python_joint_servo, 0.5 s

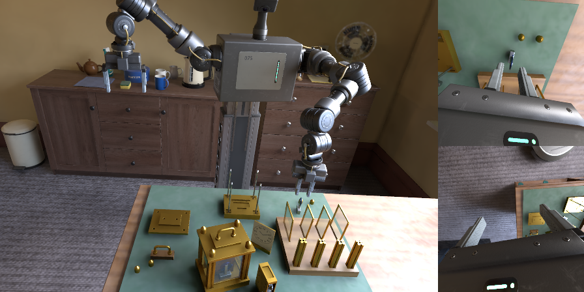R joints 4 131 -3 112 -74 38 115, 334 -555 407, 0 0 -100, 0 100 0, 110. L joints 97 0 -122 70 -61 17 143, 591 68 106, 0 0 -100, 33 94 0, 30. Torso joints 752. Base. Camera 1358 -429 765, -85 19 -50, 17 98 7
right.servo_j([0.067, 2.286, -0.047, 1.948, -1.297, 0.669, 2.001])
right.gripper.move(0.110)
left.servo_j([1.688, 0.008, -2.131, 1.227, -1.073, 0.288, 2.496])
left.gripper.move(0.030)
torso.move(0.752)
base.move(0.000, 0.000, 0.000)

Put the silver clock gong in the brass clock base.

right.servo_j([0.066, 2.286, -0.047, 1.947, -1.297, 0.669, 2.001])
left.servo_j([1.648, -0.001, -2.140, 1.193, -1.058, 0.269, 2.489])
